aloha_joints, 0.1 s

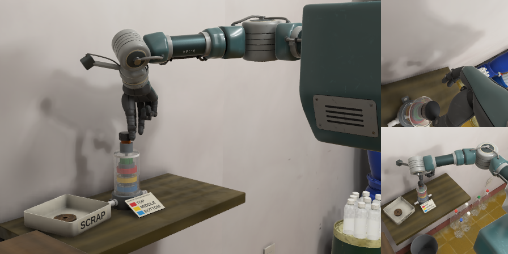R joints 92 4 -95 74 -118 103 -63, 604 59 174, -3 3 -100, 66 -75 -4, 71, tips 11 3 124, 24 89 125, 6 89 125, -10 40 66, -21 39 59. Torso joints 735. Base. Camera -334 798 412, 70 -69 -19, -70 -71 0
[1.602, 0.067, -1.651, 1.295, -2.058, 1.798, -1.108, 0.74, 0.011, 0.003, 0.124, 0.024, 0.089, 0.125, 0.006, 0.089, 0.125, -0.010, 0.040, 0.066, -0.021, 0.039, 0.059, 0.735, 0.000, 0.000, 0.000]

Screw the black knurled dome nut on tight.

[1.603, 0.063, -1.652, 1.307, -2.061, 1.807, -1.083, 0.72, 0.020, 0.005, 0.124, 0.024, 0.087, 0.125, 0.006, 0.087, 0.125, -0.010, 0.040, 0.066, -0.021, 0.039, 0.059, 0.735, 0.000, 0.000, 0.000]
